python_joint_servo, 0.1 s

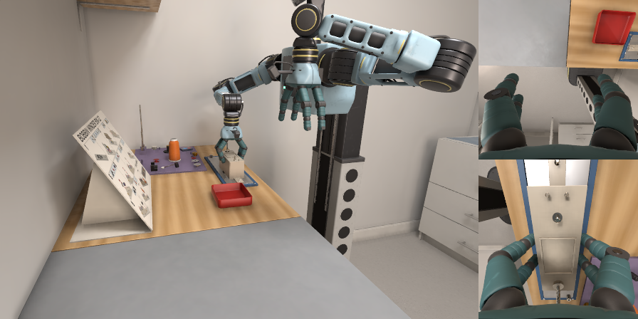R joints 60 39 -87 124 -118 89 -95, 328 -84 69, 0 0 -100, 100 -1 0, 55, tips 19 -36 130, 19 35 131, -19 35 131, -19 -36 131. L joints 97 103 -75 137 -75 106 -54, 286 361 292, 0 0 -100, 0 -100 0, 112, tips 19 66 131, 19 -66 131, -19 -66 131, -19 66 131. Torso joints 752. Base. Camera 658 1001 406, -30 -91 -29, -95 31 2
right.servo_j([1.047, 0.680, -1.519, 2.160, -2.067, 1.557, -1.660])
right.gripper.move(0.055)
right.move_thumb(0.019, -0.036, 0.130)
right.move_index(0.019, 0.035, 0.131)
right.move_middle(-0.019, 0.035, 0.131)
right.move_ring(-0.019, -0.036, 0.131)
left.servo_j([1.696, 1.799, -1.309, 2.398, -1.301, 1.850, -0.937])
left.gripper.move(0.112)
left.move_thumb(0.019, 0.066, 0.131)
left.move_index(0.019, -0.066, 0.131)
left.move_middle(-0.019, -0.066, 0.131)
left.move_ring(-0.019, 0.066, 0.131)
torso.move(0.752)
base.move(0.000, 0.000, 0.000)

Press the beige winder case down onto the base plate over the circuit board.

right.servo_j([1.048, 0.681, -1.518, 2.162, -2.067, 1.559, -1.659])
right.gripper.move(0.064)
right.move_thumb(0.019, -0.041, 0.130)
right.move_index(0.019, 0.041, 0.131)
right.move_middle(-0.019, 0.041, 0.131)
right.move_ring(-0.019, -0.042, 0.131)
left.servo_j([1.696, 1.802, -1.310, 2.399, -1.302, 1.848, -0.938])
